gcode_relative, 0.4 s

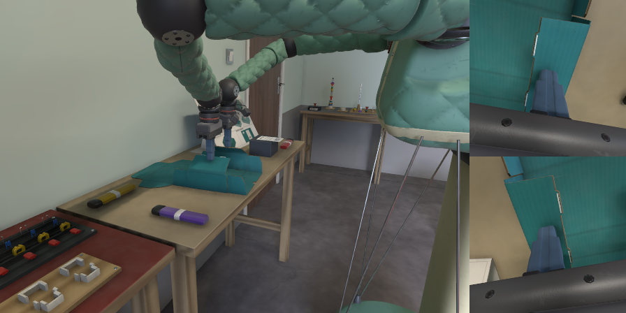R 689 -102 897, 0 0 -100, 1 100 0, 0. L 690 70 896, 0 1 -100, 1 100 1, 0. Base. Camera 296 978 1202, 31 -90 -30, -95 -32 0

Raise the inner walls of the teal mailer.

T1 G91 G1 X-0.1 Y-3.9 Z43.7 A0.0 B0.0 C0.5 S0.0
T2 G91 G1 X-1.6 Y4.5 Z43.5 A0.0 B0.0 C-0.5 S0.0
